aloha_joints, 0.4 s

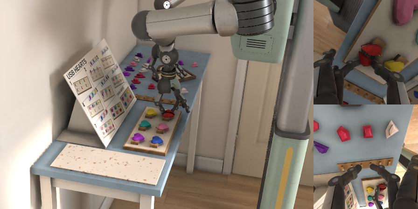R joints 86 64 -114 108 -61 -1 -48, 424 -330 893, -7 14 -99, -100 1 7, 19, tips 0 -19 144, 23 103 129, 0 18 146, -23 99 132. L joints 75 -12 -114 82 -66 -10 35, 351 -134 833, -4 -3 -100, 87 50 -5, 21, tips 0 20 144, 23 -78 145, 0 -19 147, -23 -78 145. Torso joints 838. Base. Camera 77 1500 1669, 17 -88 -44, -97 -22 5
[1.310, -0.212, -1.988, 1.438, -1.148, -0.168, 0.610, 0.17, 0.000, 0.020, 0.144, 0.023, -0.078, 0.145, 0.000, -0.019, 0.147, -0.023, -0.078, 0.145, 1.499, 1.114, -1.985, 1.877, -1.072, -0.021, -0.832, 0.15, 0.000, -0.019, 0.144, 0.023, 0.103, 0.129, 0.000, 0.018, 0.146, -0.023, 0.099, 0.132, 0.838, 0.000, 0.000, 0.000]

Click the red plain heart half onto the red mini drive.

[1.311, -0.203, -1.990, 1.447, -1.148, -0.172, 0.611, 0.05, 0.000, 0.009, 0.141, 0.023, -0.078, 0.145, 0.000, -0.002, 0.141, -0.023, -0.078, 0.145, 1.500, 1.114, -1.985, 1.877, -1.072, -0.020, -0.833, 0.15, 0.000, -0.019, 0.145, 0.023, 0.103, 0.129, 0.000, 0.017, 0.147, -0.023, 0.104, 0.128, 0.838, 0.000, 0.000, 0.000]
